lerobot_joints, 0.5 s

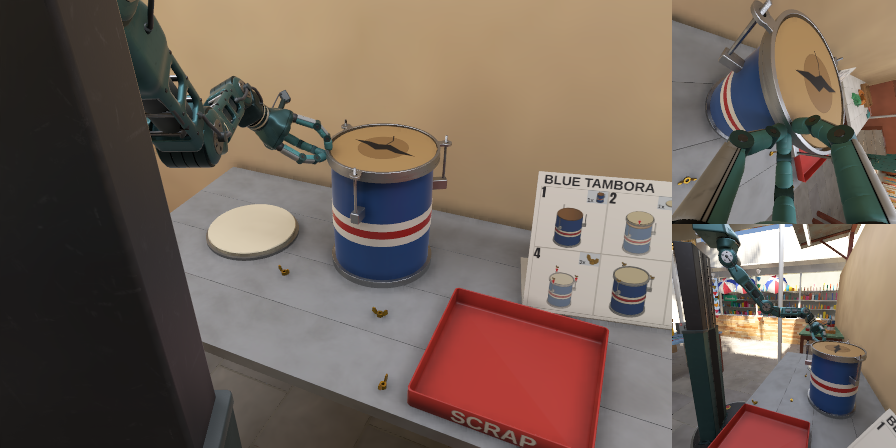R joints 2 33 57 -29 -53 136, 631 -180 299, 6 -82 -57, -84 -35 42, 5, tips 0 -5 152, 17 10 152, -7 4 152. Torso joints 827. Base. Camera -459 -261 831, 83 4 -55, 3 -100 -4
{"j1.pos": 1.9, "j2.pos": 32.9, "j3.pos": 57.1, "j4.pos": -28.5, "j5.pos": -53.2, "j6.pos": 135.7, "grip.pos": 3, "thumb_x.pos": 0.0, "thumb_y.pos": -4.9, "thumb_z.pos": 152.2, "index_x.pos": 16.9, "index_y.pos": 9.7, "index_z.pos": 151.9, "middle_x.pos": -6.6, "middle_y.pos": 3.8, "middle_z.pos": 152.2, "t1.pos": 826.7, "forward.pos": 0.0, "left.pos": 0.0, "turn_left.pos": 0.0}

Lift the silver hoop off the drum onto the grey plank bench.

{"j1.pos": 1.9, "j2.pos": 32.9, "j3.pos": 57.2, "j4.pos": -28.3, "j5.pos": -53.3, "j6.pos": 135.6, "grip.pos": 13, "thumb_x.pos": 0.0, "thumb_y.pos": 17.1, "thumb_z.pos": 137.2, "index_x.pos": -12.1, "index_y.pos": -7.2, "index_z.pos": 132.9, "middle_x.pos": 19.3, "middle_y.pos": -11.2, "middle_z.pos": 130.2, "t1.pos": 826.7, "forward.pos": 0.0, "left.pos": 0.0, "turn_left.pos": 0.0}
